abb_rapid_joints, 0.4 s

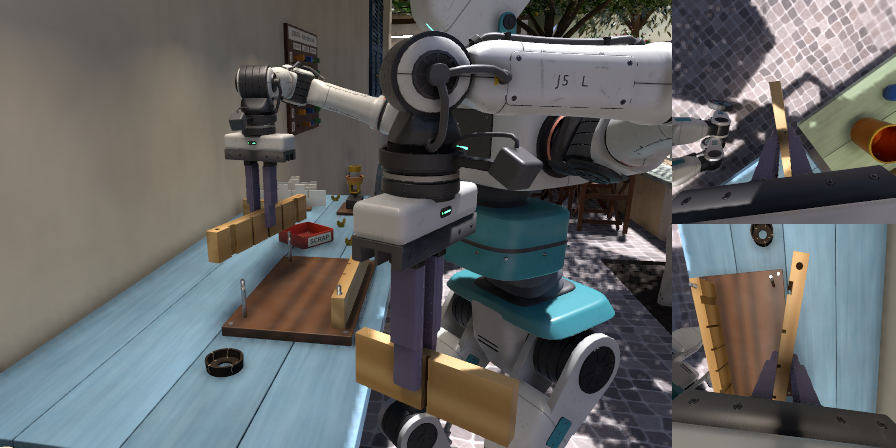R joints 113 40 -102 100 -72 90 19, 456 -176 151, 0 0 -100, 64 -77 0, 22. L joints 119 57 -115 81 105 -93 135, 502 406 151, 0 0 -100, 91 42 0, 15. Torso joints 285. Base. Camera 746 747 403, -42 -87 -26, -90 44 -1
T_ROB_R: MoveAbsJ [113.0,39.5,-102.1,100.2,-72.3,89.6,18.9], vmax, fine, tool0;
T_ROB_R: g_MoveTo 21.6;
T_ROB_L: MoveAbsJ [118.8,57.3,-114.5,80.6,104.9,-92.8,135.2], vmax, fine, tool0;
T_ROB_L: g_MoveTo 15.1;
Set_torso [285.2];
Set_base [0.0,0.0,0.0];

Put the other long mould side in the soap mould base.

T_ROB_R: MoveAbsJ [110.9,37.9,-100.8,100.8,-73.6,88.9,8.6], vmax, fine, tool0;
T_ROB_R: g_MoveTo 0.0;
T_ROB_L: g_MoveTo 0.4;
